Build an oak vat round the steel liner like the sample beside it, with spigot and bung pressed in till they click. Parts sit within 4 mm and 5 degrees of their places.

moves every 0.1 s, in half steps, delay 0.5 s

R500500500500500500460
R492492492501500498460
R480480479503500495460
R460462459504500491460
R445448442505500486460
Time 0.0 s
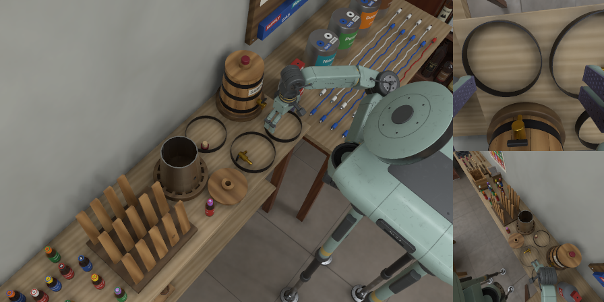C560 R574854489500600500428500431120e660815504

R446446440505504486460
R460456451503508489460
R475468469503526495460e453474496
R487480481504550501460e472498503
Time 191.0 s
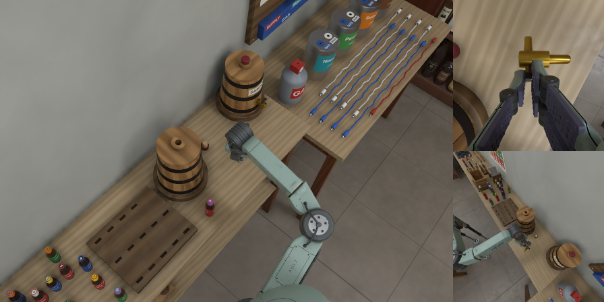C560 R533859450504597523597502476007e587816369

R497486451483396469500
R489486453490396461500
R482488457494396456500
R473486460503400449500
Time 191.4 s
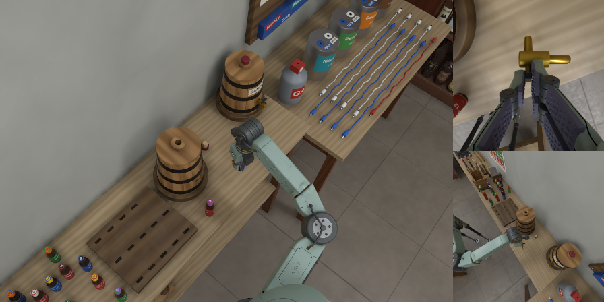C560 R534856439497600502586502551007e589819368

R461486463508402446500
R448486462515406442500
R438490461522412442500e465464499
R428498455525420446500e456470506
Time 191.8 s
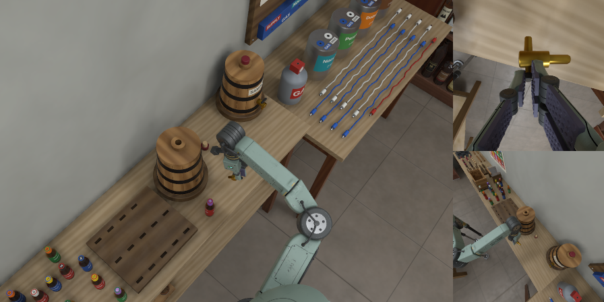C560 R532853428526596500519495598007e583810369

R420504451524432450500e441470512
R430506465516460467500
R446504484506484484500
R472504497
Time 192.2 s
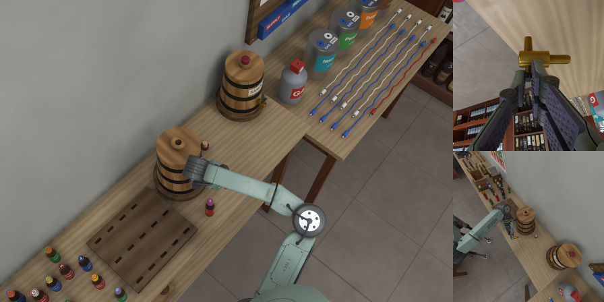C560 R523851421550581532457491590007e578803368

R492502500500502500500
hold
hold
R492498508
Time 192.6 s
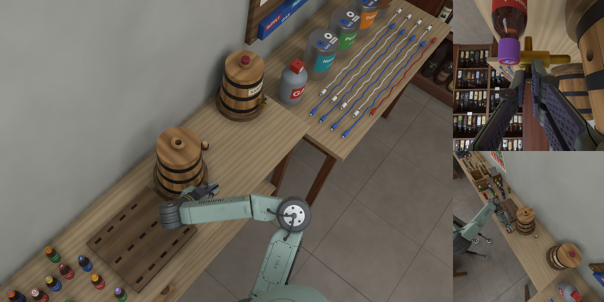C560 R508852413552558563423499564007e564796371

R483498515502500499500
R478500518
R478500516
R478500518
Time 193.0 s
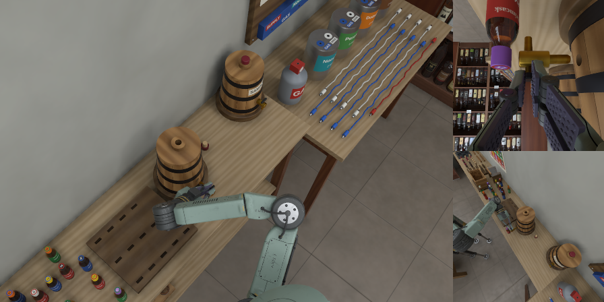C560 R507852413553558562424499565007e562797372

R478500518500498500500
R480504518501496502500
R480508518502492506500
R480514520500490508500
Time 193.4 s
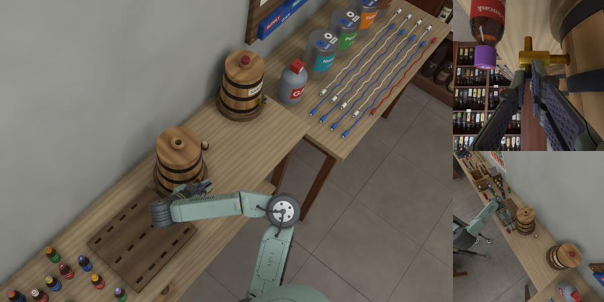C560 R503852416553557563424499565007e559797373

R476518525500490508500
R476520525502490508500
hold
hold
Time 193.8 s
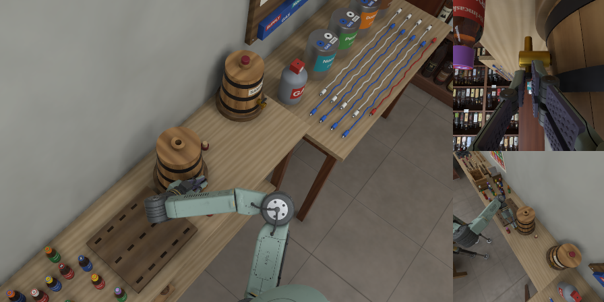C560 R500852419552557563423499564007e556798375

R484514517502494506500
R490510509501496504500
R497506503501500502500
R501502496500502500500
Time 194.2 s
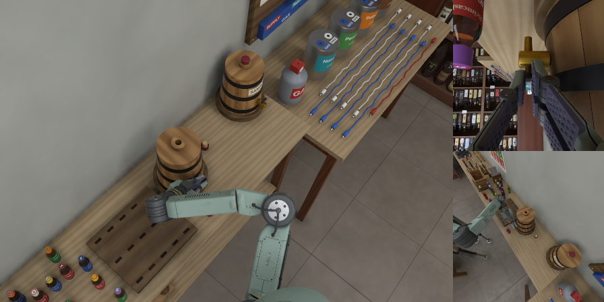C560 R500852419551557564423499563007e556798375

R501500496
hold
hold
R501500496500500500513
hold
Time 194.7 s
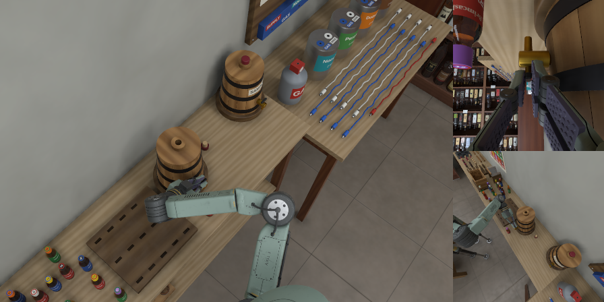C560 R500852419552557563423499564007e556798375

R501500496
hold
hold
hold
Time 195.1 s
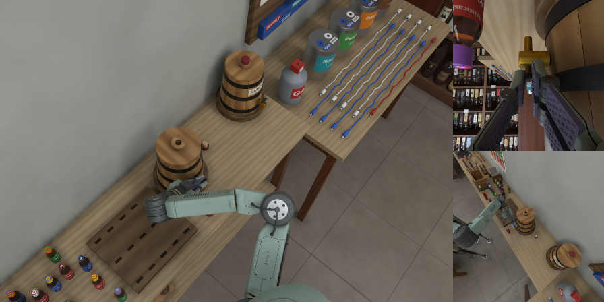C560 R500852419552557563423499564007e556797374

R497496495
R488486485
R487476481
R496470485499498502500e511492493
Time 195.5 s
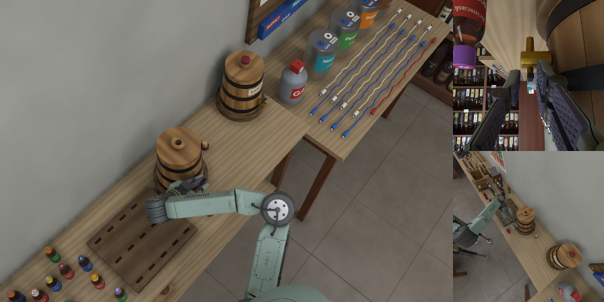C560 R500852418552557563423499564020e556797374

R521464501488502516500
R548456518470514535500
R564458539454530554514
R565472555447544566500
R554490570447554572500
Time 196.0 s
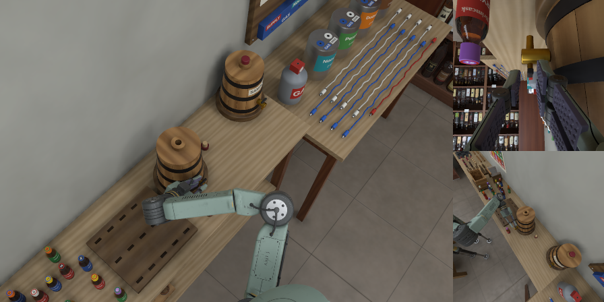C560 R498849416552557563423499564020e554796374

R538504581453560573500
R522520589464566572500e512558522
R510532599474574571500e509552518
R504540607485578568500
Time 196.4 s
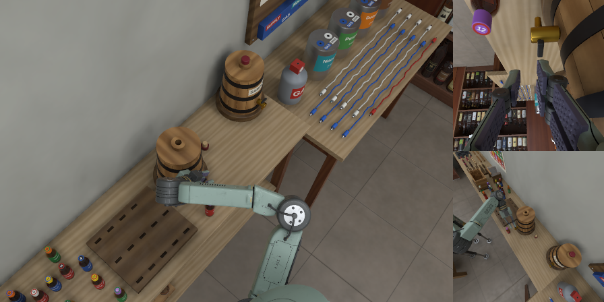C560 R506841419542578547430495572021e568798371

R499546610498578563500
R491552606506572554500
R485560599512562542500
R479560576511544526500
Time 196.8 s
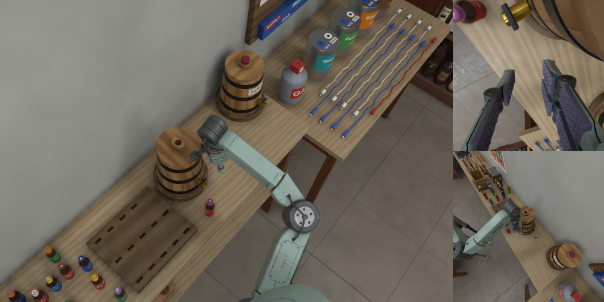C560 R514841434505600505468497595034e574811374

R479550545507522511500
R483534521
R489516507
hold
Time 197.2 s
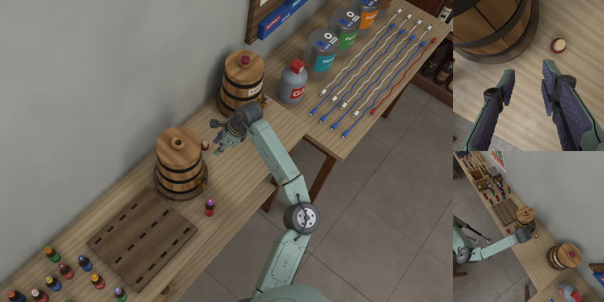C560 R514850456462592508523501597034e578824377

hold
hold
R492512502502500499497
R485526506
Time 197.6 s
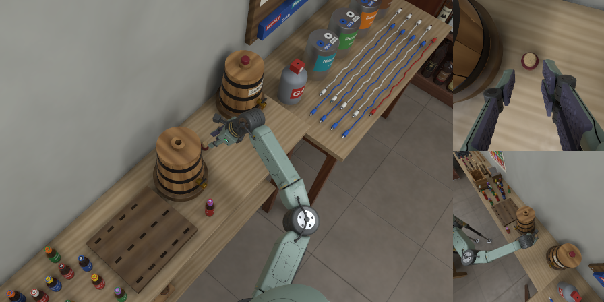C560 R511860468454587520542501591034e579832378

R480538510500500500500
R478542512
R480538512
R484532509
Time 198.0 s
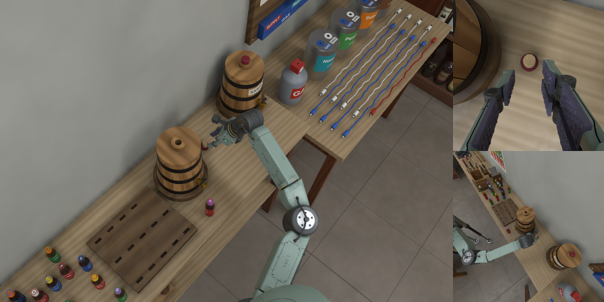C560 R510860468454587521542500591034e579832378

R493518504
hold
hold
R500498500500500500478
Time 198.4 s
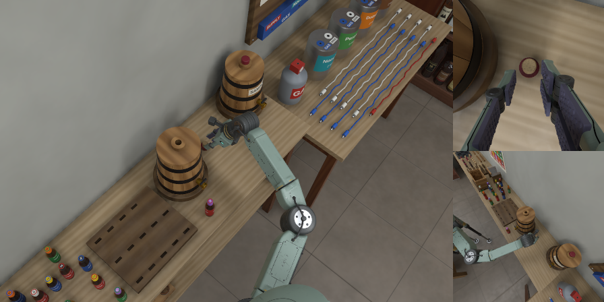C560 R507867469455587521542500591031e577835380

hold
hold
hold
hold
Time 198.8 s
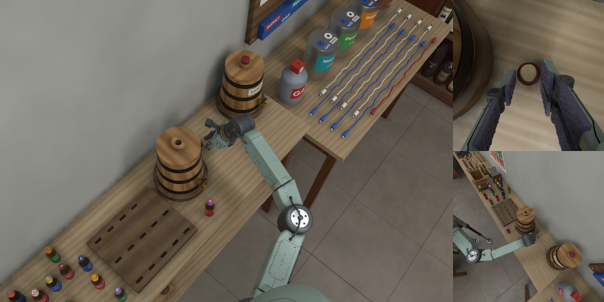C560 R505871471455587521542500591031e576837380

hold
hold
hold
R500498500
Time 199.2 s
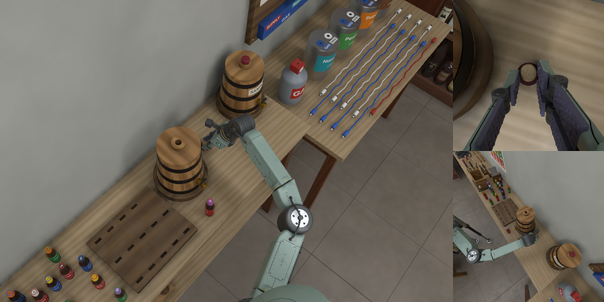C560 R505871471455587521542500591021e576837380

R502486499
R506472498
R509466495
R509466495
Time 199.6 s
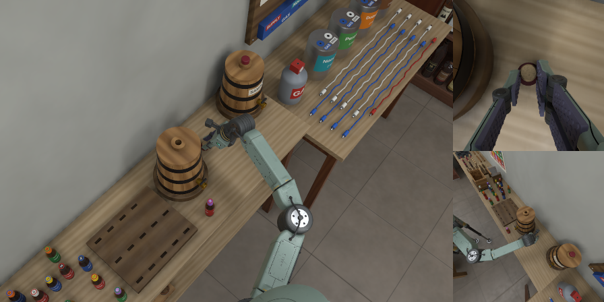C560 R505871471455587521542500591019e576837380

R504480499
hold
hold
R499500498
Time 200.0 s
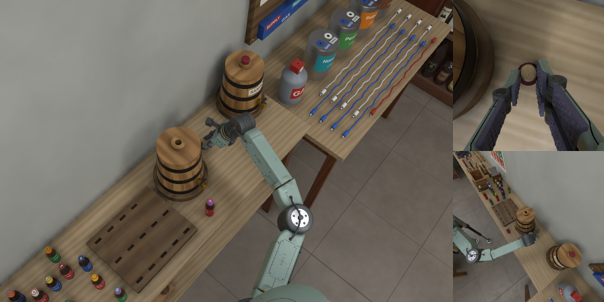C560 R506867470455587521542500591019e576835380

hold
R502496499
R508482498
R516466491499500496500
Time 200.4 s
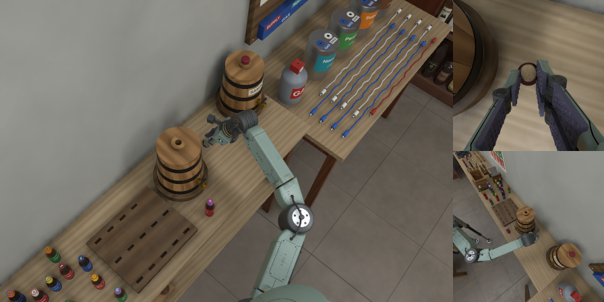C560 R506864470455587521542500591019e576834380

R535464482493500481500
R551476474484500463500
R571496462471500438500
R587508454461500417500
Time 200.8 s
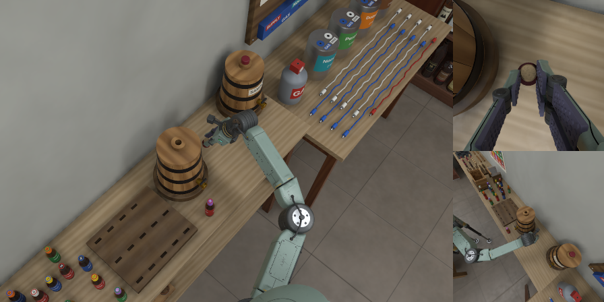C560 R506864470455587521542500591019e576833380

R587510454458502414500
R578510458462502421500
R571514462465500425500e409486514
R567520463469498430500e421480507
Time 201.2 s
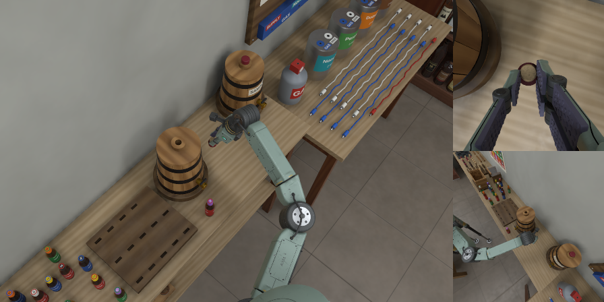C560 R513858467466592517542499591019e574826379

R560524467474500441500e436482503
R542532478484500465500e471494502
R520540490e499504502
R508540498
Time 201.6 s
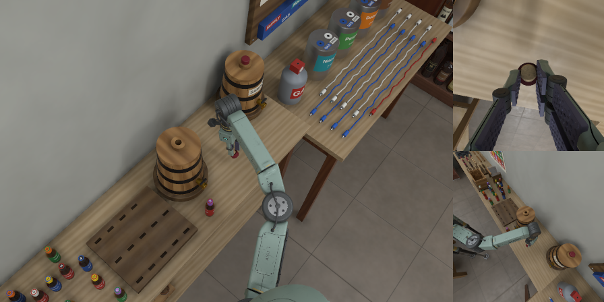C560 R530860458519598491543500590019e556817383

R502530499
R500516500
hold
hold
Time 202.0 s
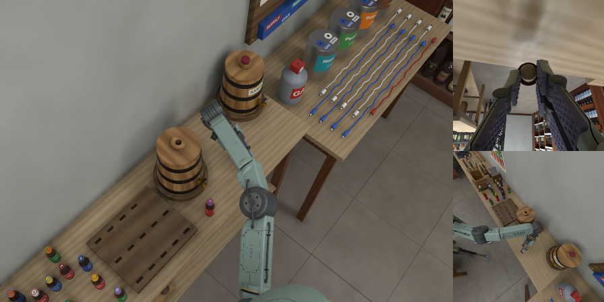C560 R541864452555579475542500591019e544814384

R500502500500500500526
hold
hold
hold
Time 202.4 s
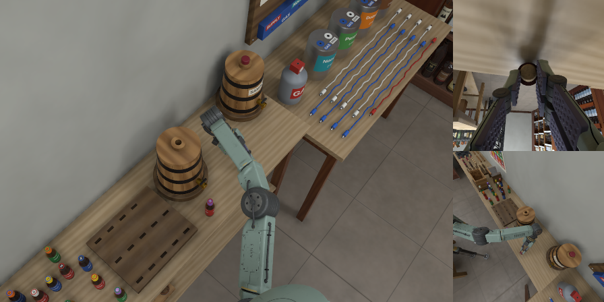C560 R542871451556579474542500591019e545816385

hold
hold
hold
hold
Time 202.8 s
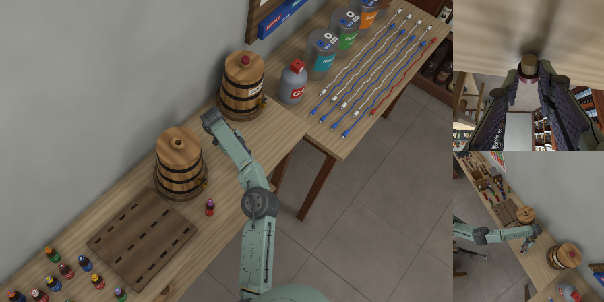C560 R543871451556579474542500591028e546816385

R493482504
R485466506
R483462507503500503500
R491470505505502509500
R501482502514502529500
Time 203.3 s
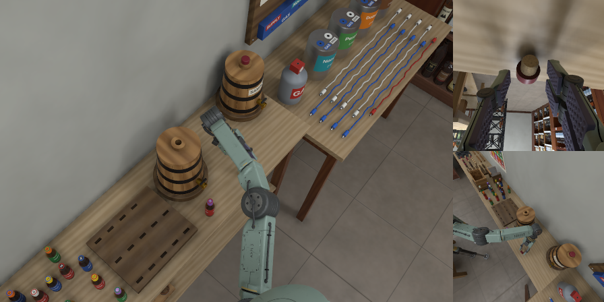C560 R543871451556579474542500591045e546816385

R509494495524504550504
R518500491532506566500e654442435
R522508488537506577500e675458413
R523510485541506582500
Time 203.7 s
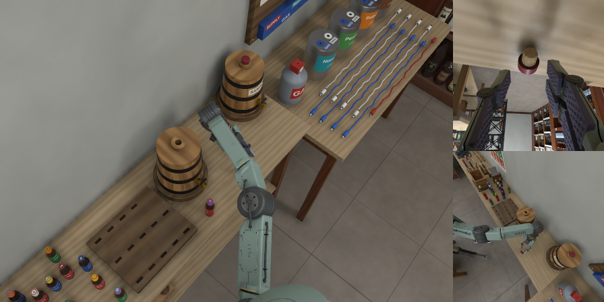C560 R540865452554580475542499591045e543815385

R523510485544506587500
R523508485547506589500e682584378
R527508484550508592500
R535508482549508590500
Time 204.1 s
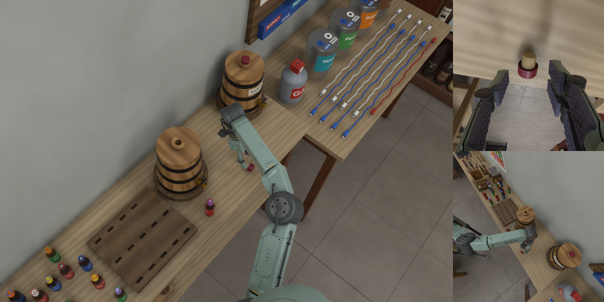C560 R542864451522597490545499589049e562806377

R541508476548506584500
R543510476542504570500e559676397
R541512476527504545500
R530510481513502524500
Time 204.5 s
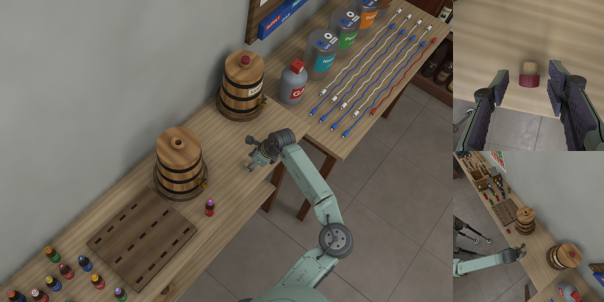C560 R546867448463591521548499587049e599810355

R516506490
hold
R500502500500500500500
hold
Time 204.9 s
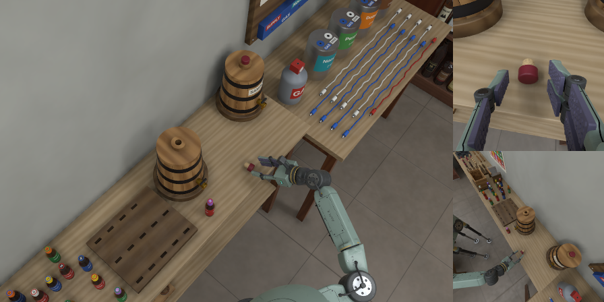C560 R555869444426549546552499585049e621845330

R493504504500500500494
R478512512
R466520520
R461522523
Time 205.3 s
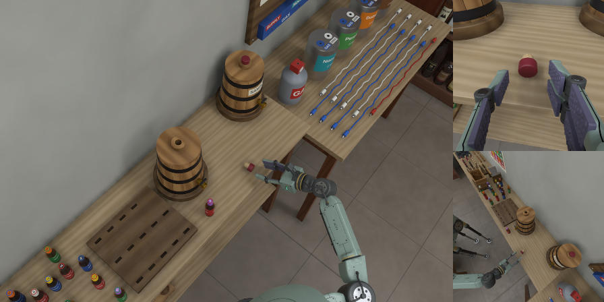C560 R558870442423543548553500585049e622854325

R468516519
hold
hold
R502500499
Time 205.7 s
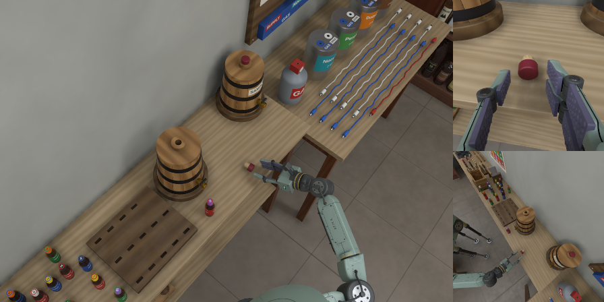C560 R555871444423543548553500585043e622855326

R500500500500500500475
hold
hold
hold
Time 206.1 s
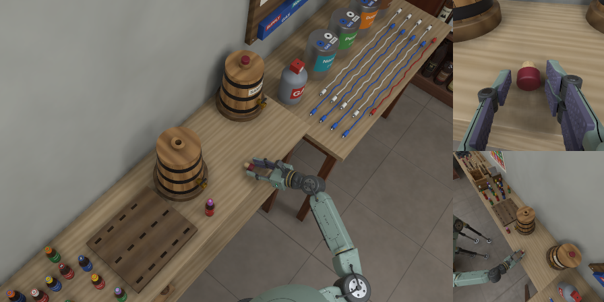C560 R550874447423543548553500585043e620856331

hold
hold
hold
hold
